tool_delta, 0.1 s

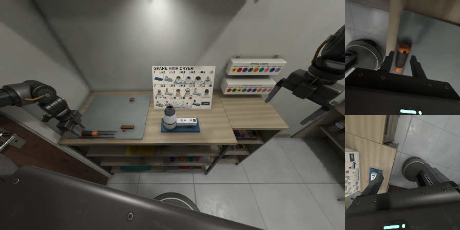R 396 297 281, 0 100 0, 52 0 -86, 110. L -538 580 378, 0 100 0, 0 0 100, 44. Base. Camera 638, 0 76 65, 100 0 0

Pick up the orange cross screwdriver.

R500500500 L500499521 B500500500
